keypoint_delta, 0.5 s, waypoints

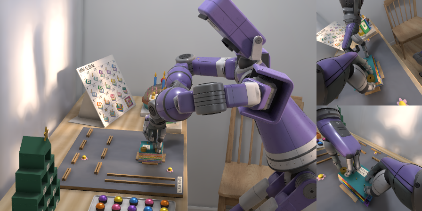R 30 686 1838, 8 94 -33, -97 0 -26, 14, tips 15 33 124, 23 61 125, 6 62 125, -10 41 66. L 38 687 1742, 0 100 -1, 13 -1 -99, 23, tips 15 -28 124, 24 -66 125, 6 -66 125, -10 -40 66. Base. Camera 763, 2 28 96, 100 -6 0

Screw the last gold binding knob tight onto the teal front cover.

R500503500505499501497500499t500500500m499503502r500500500 L501500499525500510472499496t500501501i500500500m501500500r500500500 B500500500
